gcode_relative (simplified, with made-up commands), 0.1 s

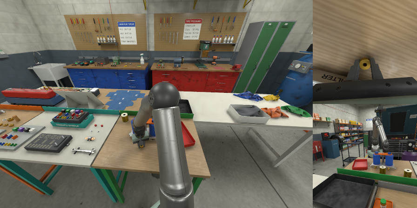R 465 -66 17, 0 0 -100, 26 96 0, 25. Base. Camera 7 102 694, 70 -46 -55, -54 -84 0

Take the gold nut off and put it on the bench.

G91 G1 X0.0 Y0.0 Z0.0 A0.0 B0.0 C0.0 S40.5
